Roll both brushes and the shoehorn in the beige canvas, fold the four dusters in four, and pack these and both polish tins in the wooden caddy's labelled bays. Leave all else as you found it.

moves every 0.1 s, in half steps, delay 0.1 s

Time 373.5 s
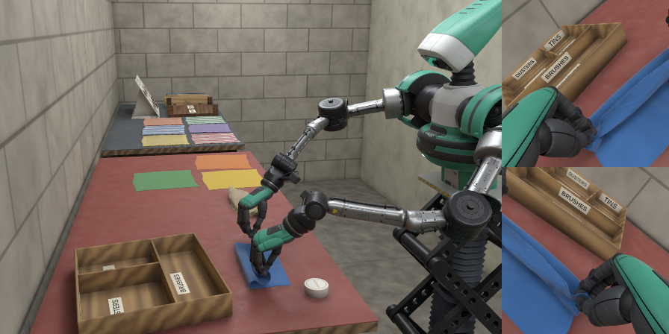C517 R502652586499599486408493460000t517546623i523557626m504553625r488549621l472551609e570578670 L510652535494599514599507492000t512456624i521452625m503450626r487453622l473451609e620608509

R520512504505498495500 L518512504495502493500
R518510504506498493500 L518510504498502491500
R516510501506500493500e499492496 L518510504498500491500
R516508501 L518510504
R518508502 L518508504
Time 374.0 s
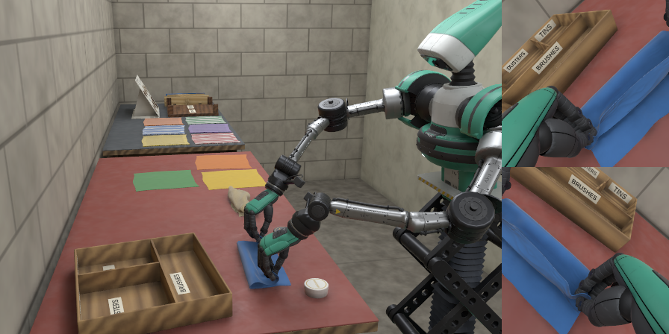C517 R507655587504599490409500459000t517546623i523557626m504553625r488549621l472551609e570578670 L515655536501599510600500491000t512456624i521452625m503450626r487453622l473451609e622608508

R518508504 L518506502
R516506503 L516504501
R511504504 L512506502
R507504504 L508504502
hold
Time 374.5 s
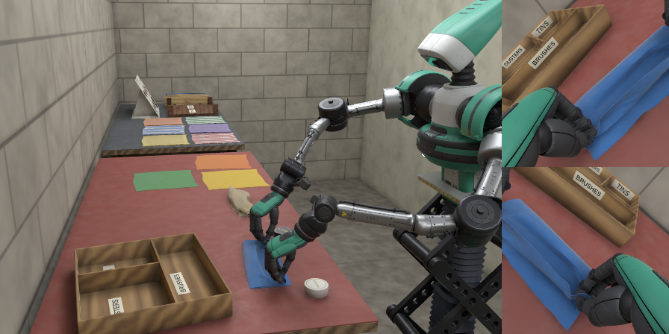C517 R511657587504599490409500459000t517546623i523557626m504553625r488549621l472551609e570579672 L519657536501599510600500491000t512456624i521452625m503450626r487453622l473451609e625609507

hold
hold
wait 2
R508500502 L508500502
R516502503 L514502503
R518504504 L516504501
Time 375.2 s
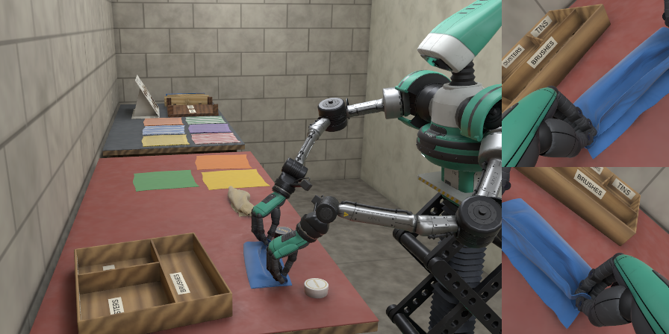C517 R513658588504599490409500459000t517546623i523557626m504553625r488549621l472551609e571579673 L521658537501599511600500491000t512456624i521452625m503450626r487453622l473451609e627610506

R516504503 L514502501e510496490
R514504503 L512502502
R512504502 L508502502
R508502502 L506502499
R506502501t501519491 L504500501t506476489i498515493
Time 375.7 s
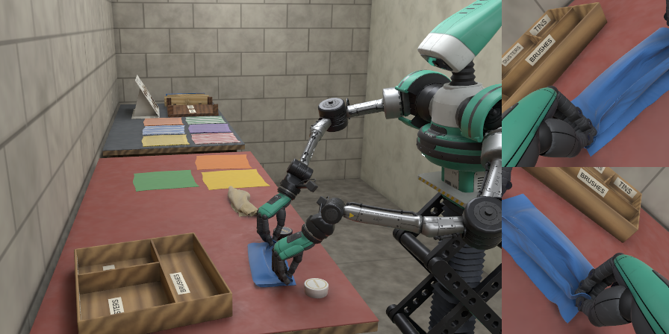C517 R517658588504599490409500459000t517546623i523557626m504553625r488549621l472551609e571579675 L524659537501599510600500491000t512456624i521452625m503450626r487453622l473451609e629609504

R504500503502498498500t501513494i498488495m500497498r499502500l500502500 L504500501498502498500t505483493i499509496m501505497r500497500l499497500
R504500503505498495500t499501499i498495497m500501499r499505500l500505500 L504500501497502495500t503494498i499502499m501501499r500496500l499496500
R504498503505500495500t499489502i499503499m500507500r500511500l500510500 L504498499497500493500t502508500i499491500m501493499r500490500l499490500
R504498501503500495500t499490502i499500499m500503500r500507500l500506500 L506498499497500493500t502504500i500496500m501498499r500496500l500496500
R504498501503500495500t499486502i499506500m500508501r500509500l500507500 L504498501497500493500t503510501i500490500m500493499r500493500l500494500
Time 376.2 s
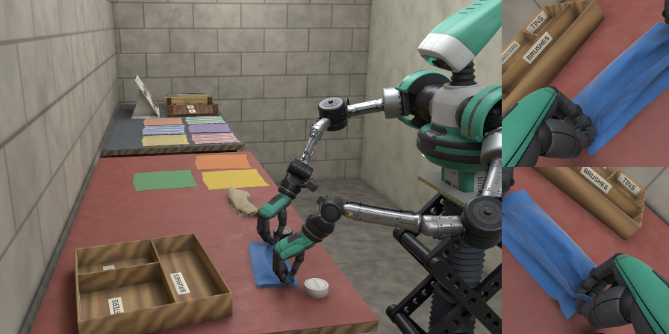C517 R518659589508599493409505459005t515538624i521558625m504558625r487558621l472559609e571579674 L525659537505599509599496490000t514458623i521446625m504446625r487445622l472443609e628609504

R504498501503500495500t499494500i499503500m500503500r500503500 L504498501497500493500i499494500m500495500r500497500l501497500
R506498501505500495500t500493500i500507500m500506500r500507500l501508500 L504498501497502493500t501514501i499489499m500489500r500492500l501493500
R504498501505500495500t500499500i500502500m500501500r500502500l501503500 L506498499497502493500t500506500i500496500m500495500r500496500l500496500
R504498501503500495500t500495500i500506500m500505500r500506500l500506500 L504498499497500493500t499506500i500494500m500494500r500492500l500492500
R504498501503500495500t500498500i500502500m500503500r500502500l500502500 L504498499497500493500t499502500i500498501r500495500
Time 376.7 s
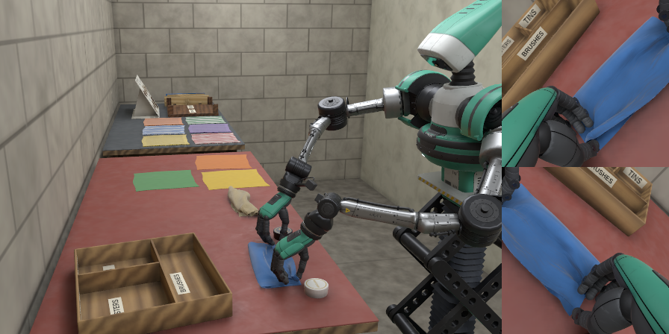C517 R519658589513599497409511459020t515529624i521564625m504564625r487565621l473567609e570578673 L526658537512599506599489490019t516470624i521436625m504437625r487438622l472436609e626608505

R504498503505498495500t500494500i500505500m500506500r500506500l500506500 L504498501497500493500t499506500i500494500m500493500r500492500l500491500
R504496501505498495500t500498500i500502500m500502500r500502500l500502500 L504496501497500493500t500502500i500498500m500498500r500497500l500497500
R504496501503500495500t500494500i500505500m500505500r500505500l500506500 L504496501497500495500t500506500i500494500m500494500r500494500l500494500
R506496501503500495500r500504500l500504500 L506498501499500496500
R508496502 L507496504t500504500
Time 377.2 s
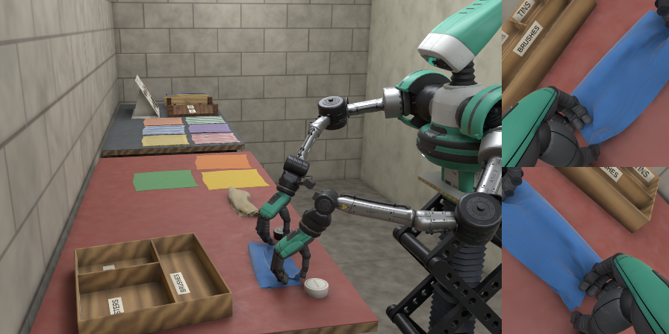C517 R520658590518598501410517459033t515523624i521571625m504571625r487572621l472574609e570577672 L528658536517599504598484490033t515477624i521429625m504429625r487429622l472426610e624607505

R512494500e498490502 L511494506
R518492500 L517492508
R523490499 L521490508
R521488498 L519488508498500498500
R515484499 L513486507498502500500
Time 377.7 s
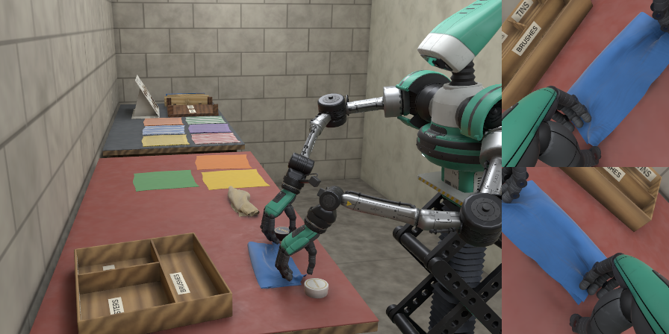C517 R525655589518598501410517459036t515521624i521572625m504572625r487573621l472575609e570575673 L532655538518598503598483490036t515478624i521428625m504428625r487427622l472425610e627607503

R508482502500498502500 L507484507500512502500
R505480505497496504500 L501482506499520504500t500502500i500498500m500498500r500498500l500498500
R504474509497494505500 L497478505499524504500
R503470513497494505500 L494478507499524504500t500502500r500498500
R503466517497496505500 L494478507499522504500
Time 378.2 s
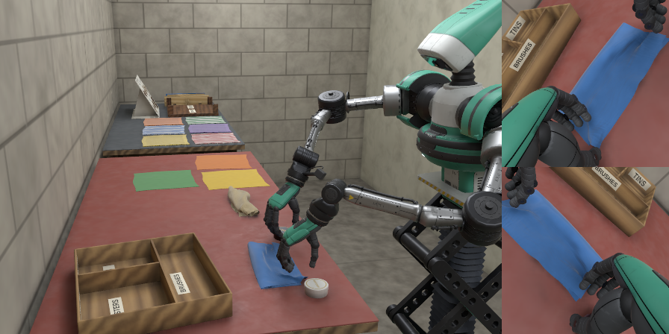C517 R526649591515599500411513455036t515521624i521572625m504572625r487573621l472575609e571572679 L532651540515599499595486474039t515480624i521426625m504426625r487426622l472424610e627605502

R502466521499496504500 L493478505497522504500
R503466523499496504500e506476530 L491480504497520504500
R503464523497496504500 L493484505499520504500
R503466525497496504500 L493486503499518504500
R500468529497496504500 L492490500499518504500
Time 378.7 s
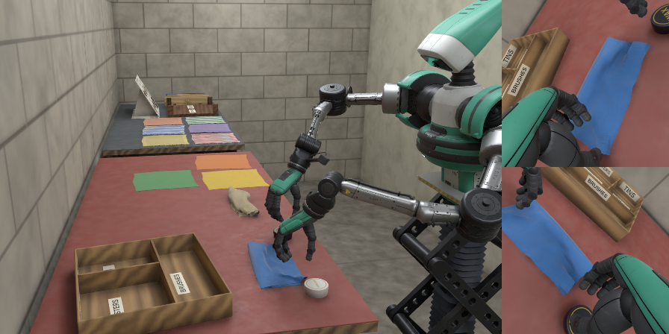C517 R527640597510599498413508452036t515521624i521572625m504572625r487573621l472575609e573567687 L530646541510599495589489456040t515480624i521426625m504426625r487425622l472424610e624604502

R501470537497496505500 L490496500500518502500
R501470545494496509500 L488500498502518502500
R500470559494494509500 L487502495502518502500
R498470571494494509500e541486568 L487504491502518502500
R496470579492496509500e552486576 L486504489500518500500
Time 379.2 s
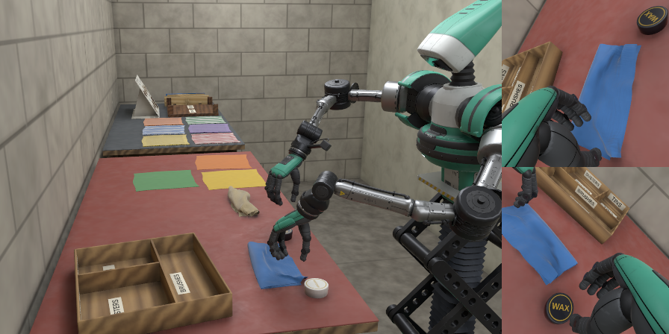C517 R526632611503600493415499448036t515521624i521572625m504572625r487573621l472575609e581564703 L526646540507600495580491441040t515480624i521426625m504426625r487425622l472424610e621603503

R497470587492496509500e559492573 L484504487500518500500
R496474591494496509500e565498570 L485508485502518502500
R492470588494496509500e567496563 L485504485502518502500
R495474585494496507500e565496554 L487506485500516500500
R496478581494496507500 L488506487500514500500
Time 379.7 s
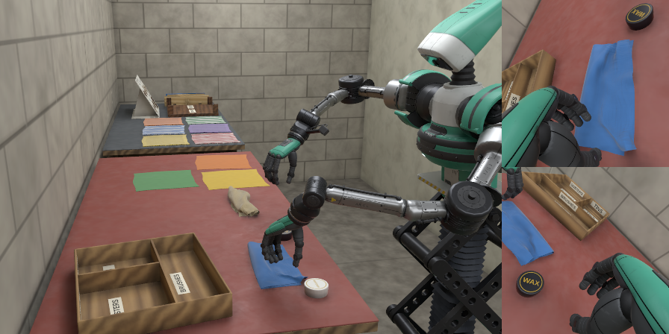C517 R525624635494599487417488445036t515521624i521572625m504572625r487573621l472575609e598563721 L522647536506600494569492428040t515480624i521426625m504426625r487425622l472424610e617601506

R494480570495498505500 L488506487500512502500
R494484560497498504500 L490502488502510502500
R497488544497498504500 L493502493502506500500
R499492526 L495502495500504500500
R500496512
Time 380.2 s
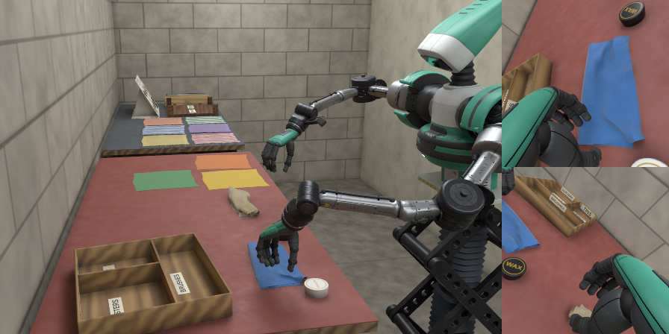C517 R524620649490598483419482444036t515521624i521572625m504572625r487573621l472575609e609564728 L520649534504600495563493423040t515480624i521426625m504426625r487425622l472424610e614600508

hold
hold
hold
R500500500 L504504501
L506512501
L508520502
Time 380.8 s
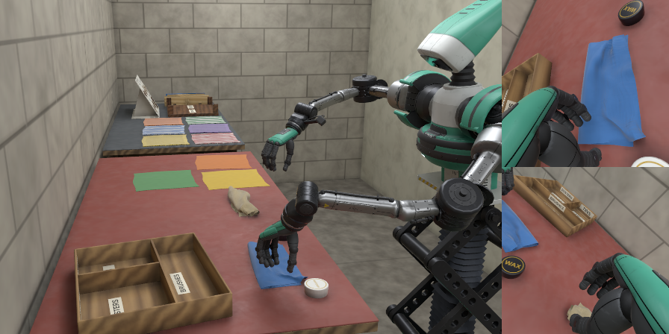C517 R524620650491598483419483444036t515521624i521572625m504572625r487573621l472575609e609564728 L520650534504600494563493423040t515480624i521426625m504426625r487425622l472424610e614601508

L510526502
L510530502
L510528502
L510522502
L506514501
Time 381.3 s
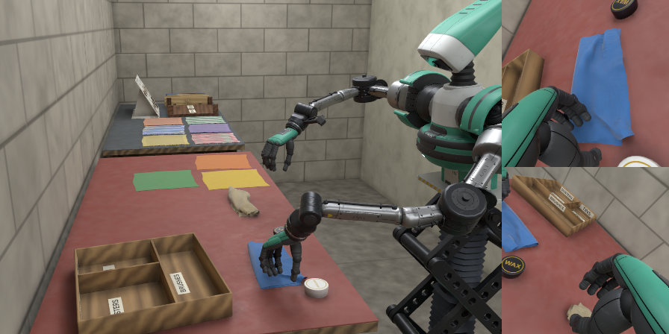C517 R524620649491598483419483444036t515521624i521572625m504572625r487573621l472575609e609564728 L522657534505600495563493423040t515480624i521426625m504426625r487425622l472424610e617604508

L502506500
L502502502500498500500
hold
hold
hold
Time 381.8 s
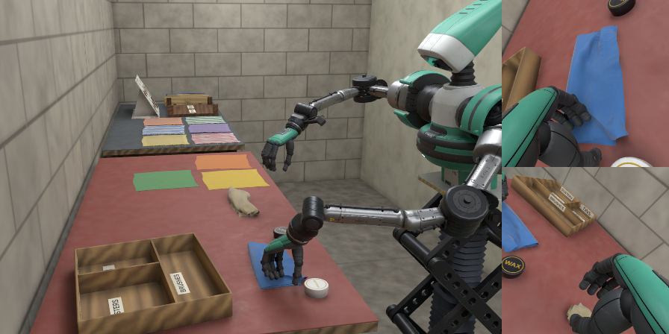C517 R524620649491598483419483444036t515521624i521572625m504572625r487573621l472575609e609564728 L523658534504600495564493423040t515480624i521426625m504426625r487425622l472424610e617604508

L500502498
hold
L500502500
L500504500
L500504500
L500504500
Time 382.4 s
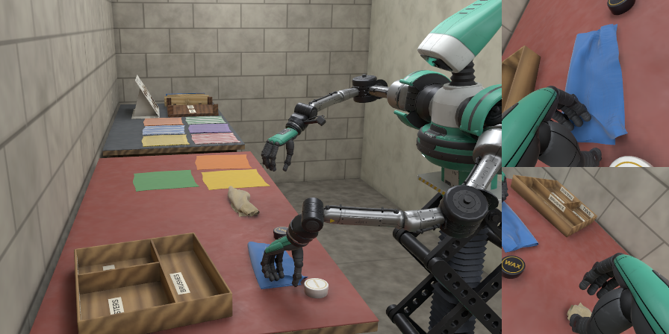C517 R524620649491598483419483444036t515521624i521572625m504572625r487573621l472575609e609564728 L523659534504600495564493423040t515480624i521426625m504426625r487425622l472424610e617604509

L500504500
L502504500
hold
Lm500500501
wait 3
Lm500499500
L506504501500496500500
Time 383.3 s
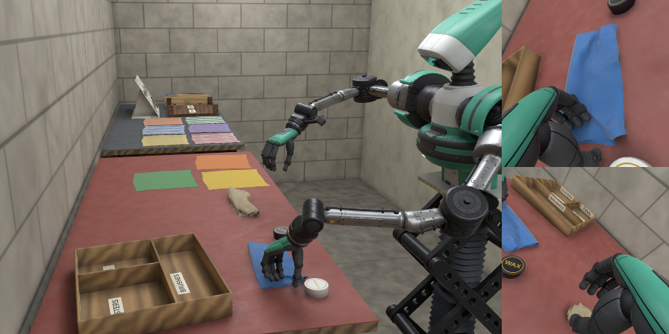C517 R524620650491598483419483444036t515521624i521572625m504572625r487573621l472575609e609564728 L523659534504600495564493423039t515480624i521426625m504426625r487425622l472424610e617605509

L513504507500490500500
L518504512498484498500i501499500
L522504515498480498500i501499501
L525504517500476500500m500499501
L528504522500474500500i501499501
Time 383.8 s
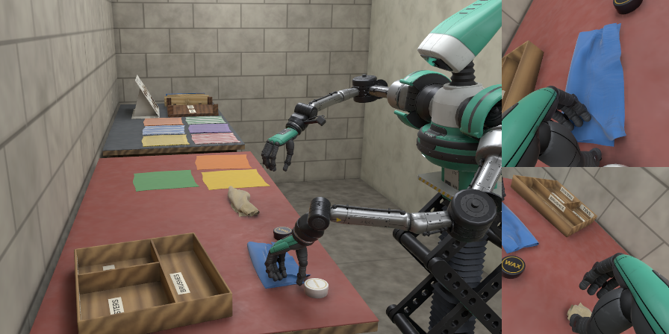C517 R524620649491598483419483444036t515521624i521572625m504572625r487573621l472575609e609564728 L527659537505600495574493433040t515480624i521426625m504426625r487425622l472424610e624607505

L530504522498472498500
L528504524500472498500
L525506526500474498500i500499500
L524504523500474498500
L521504525500472498500i500499499m500500499
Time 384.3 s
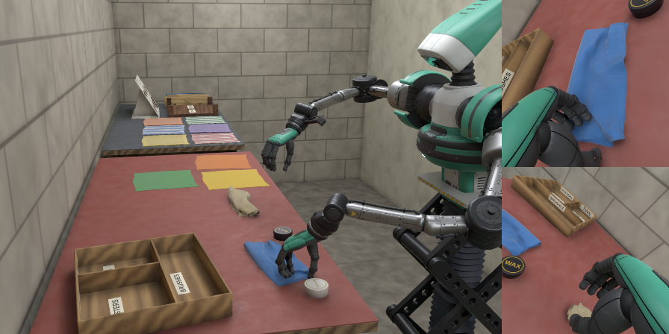C517 R524620649491598483419483444036t515521624i521572625m504572625r487573621l472575609e609564728 L533659543506600497588494453040t515480624i521426626m504425626r487425622l472424610e631609503

L519504526498472498500
L518504530498472498500
L516504530500472500500i500499500
L516504530500472500500
L518504532500472498500m500501500
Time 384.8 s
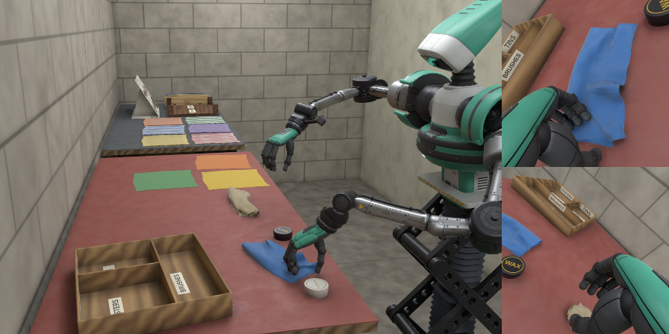C517 R524620649491598483419483444036t515521624i521572625m504572625r487573621l472575609e609564728 L538659550506600498597494478040t515480624i521425625m504425625r487425622l472424610e634613505

L518504532500472498500m500501501
L516504530500472498500
L516504530500472498500
L517504528500472500500i500500501
L517504526500472500500
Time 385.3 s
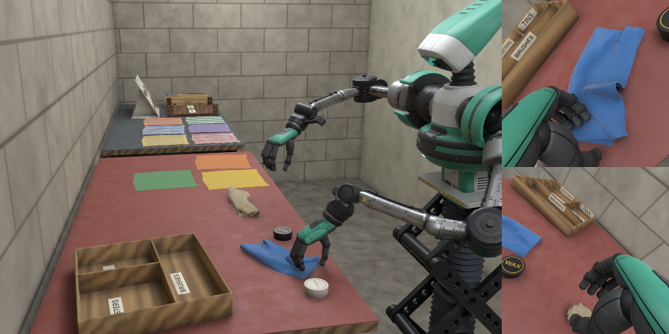C517 R524620649491598483419483444036t515521624i521572625m504572625r487573621l472575609e609564728 L542659558507600500600493505040t515480624i521425625m504426625r487425622l472424610e634619511

L517504526500472498500m501500500
L517504526498472498500
L517504526498474498500
L518504524500474498500
L516504522500472498500i500501500
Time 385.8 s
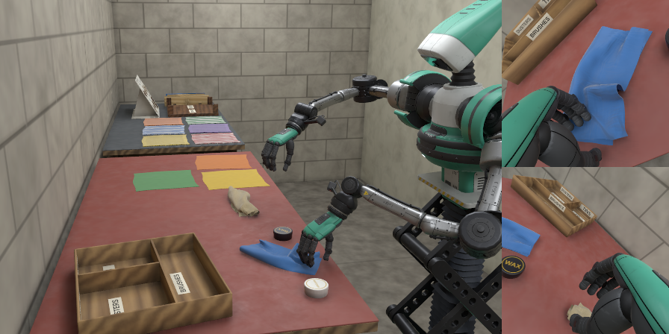C517 R524620650491598483419483444036t515521624i521572625m504572625r487573621l472575609e609564728 L546659564506600501595494530040t515480624i521425626m505426625r487425622l472424610e634623518

L516504522500474498500m499500500
L518504520500474498500
L519504516500472498500
L520504512500476498500
L520504510500486498500i500501499
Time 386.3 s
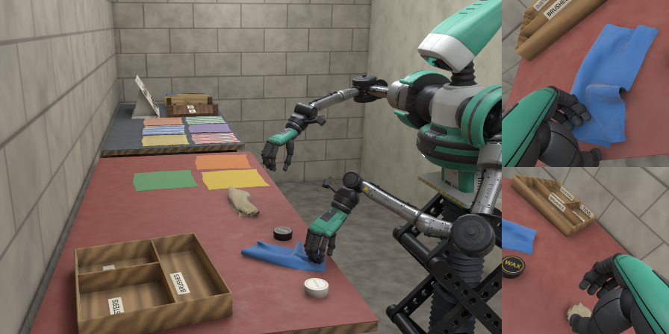C517 R524620650491598483419483444036t515521624i521572625m504572625r487573621l472575609e609564728 L550659569505600504585493553040t515480624i521425626m504425625r487425622l472424610e633627526

L522504511498490498500m500501500
L525502509500490498500
L527502510500492500500
L525502507500492500500
L523502507500492498500
